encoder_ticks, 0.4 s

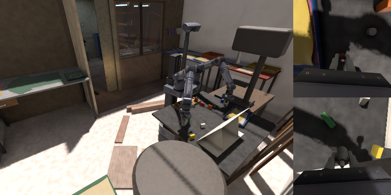R joints 22 48 -41 69 19 56 -134, 441 -583 879, 1 0 -100, 98 -21 1, 36. L joints -24 64 -17 76 -5 46 -72, 553 56 839, 0 0 -100, -100 2 0, 20. Torso joints 546. Base. Camera 989 -1538 1759, -64 58 -51, 67 74 0
2295,2591,1586,2836,2267,2681,521,36,1772,2777,1853,2915,1989,2574,1233,20,546,0,0,2048

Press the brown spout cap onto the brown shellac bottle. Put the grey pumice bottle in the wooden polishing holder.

2207,2504,1534,2911,2238,2710,540,31,1749,2735,1838,2918,2002,2617,1224,14,545,0,0,2048
